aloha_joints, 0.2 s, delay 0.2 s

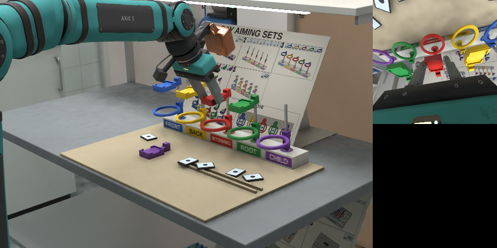R joints -36 -1 100 -10 53 19, 641 383 146, 46 17 -87, -35 94 -1, 48. Camera 92 -961 545, 32 90 -31, 94 -35 -4
[-0.627, -0.014, 1.743, -0.172, 0.919, 0.336, 0.43]

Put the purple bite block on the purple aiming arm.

[-0.675, -0.113, 1.891, -0.197, 0.891, 0.412, 0.43]
